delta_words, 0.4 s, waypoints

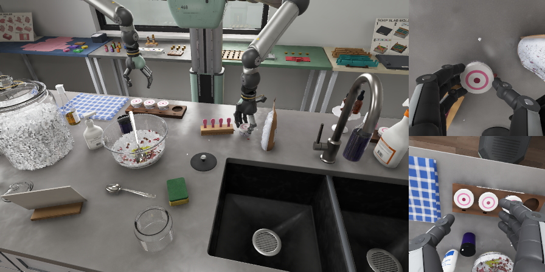R -345 540 1137, 0 100 0, 100 0 1, 78, tips 0 -50 145, 23 46 147, 0 46 147, -23 47 147. L 167 643 888, 0 100 3, 40 2 -92, 53, tips 0 35 144, 23 -29 146, 0 -35 146, -23 -23 146. Base. Camera 1597, -2 62 79, 100 3 0

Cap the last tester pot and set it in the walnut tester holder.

R left 1 open 1t500500500i500500500m500500500r500500500 L left 1 down 15 away 1 close 15t500468490i500519495m500518497r500516496 B500500500
